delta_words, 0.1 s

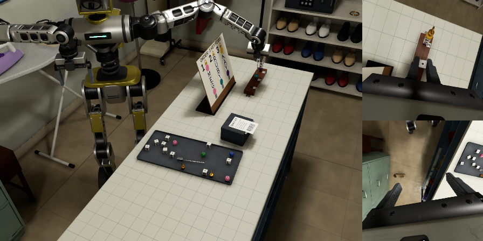R -453 781 1199, 0 100 0, 100 0 6, 110. L 379 967 1644, 18 88 44, 93 -1 -37, 18. Base. Camera 1113, -2 64 77, 100 4 0

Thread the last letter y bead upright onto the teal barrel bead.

R right 2 tipaway 0 L right 1 down 38 near 1 tipaway 0 close 7 B500500500
